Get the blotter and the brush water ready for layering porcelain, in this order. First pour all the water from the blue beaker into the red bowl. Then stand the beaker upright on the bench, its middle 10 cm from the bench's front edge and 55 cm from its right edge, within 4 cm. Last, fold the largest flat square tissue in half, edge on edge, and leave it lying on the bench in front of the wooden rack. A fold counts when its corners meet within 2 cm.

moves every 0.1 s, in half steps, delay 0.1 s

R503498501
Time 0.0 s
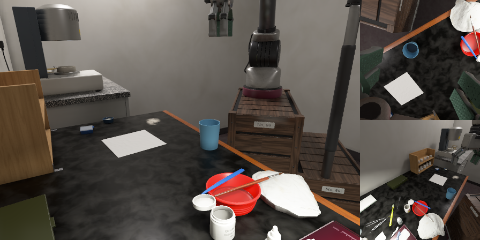C518 R530498442500600499471499404112

R501506504497502497500
R497518510493506492500
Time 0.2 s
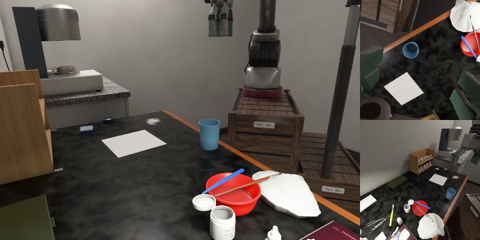C518 R530499442500600499470499404112

R493536520488512485500
R489554526483516479500
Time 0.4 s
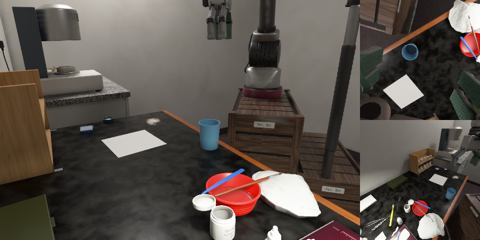C518 R530501443504600496468497405112

R484566532480518476500
R485568534477520474500
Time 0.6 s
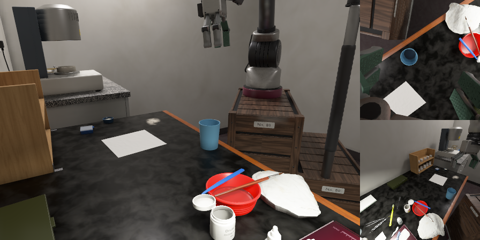C518 R528508446512599489462494408112

R485568534477520474500
R485566534477520474500
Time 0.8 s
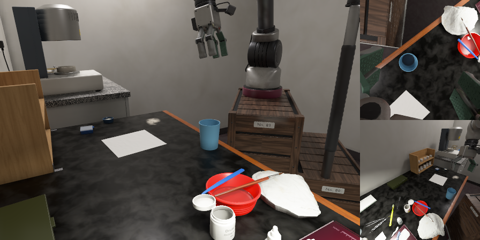C518 R526515449519596480455491411112

R483568532477520474500
R483568532477520474500
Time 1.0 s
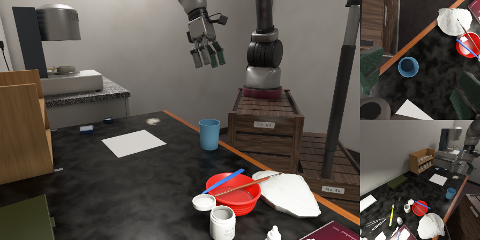C518 R524522452526592471448488416112

R484568532478520472500
R485566534478520472500
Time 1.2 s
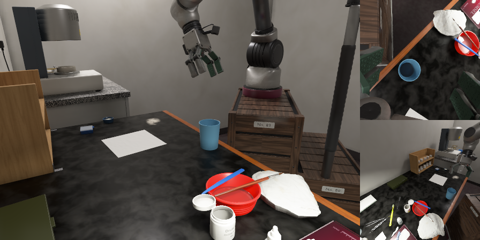C518 R522530456532587462441487420112

R483568534479520474500
R483568532477520474500
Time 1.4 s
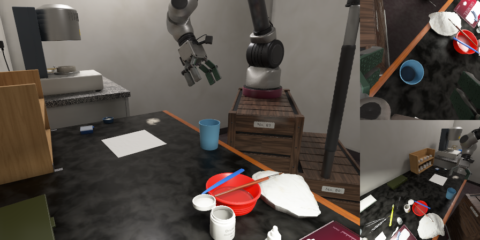C518 R520537459538580453434488426112

R483568532477520474500
R483568532477520474500
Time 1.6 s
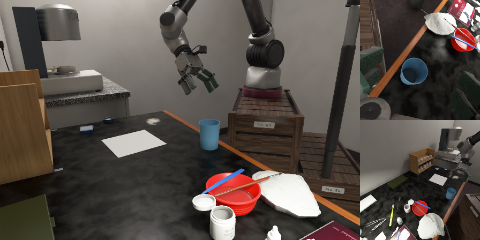C518 R518544462541572444428488432112

R485566534479518474500
R484566532478518472500
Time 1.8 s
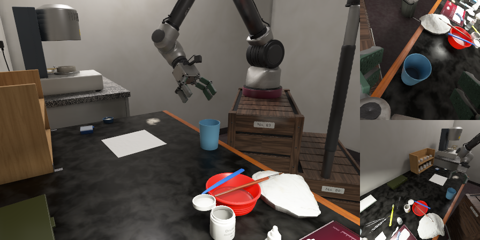C518 R516551465543563436422490438112

R483566532477520473500
R483566532477520474500
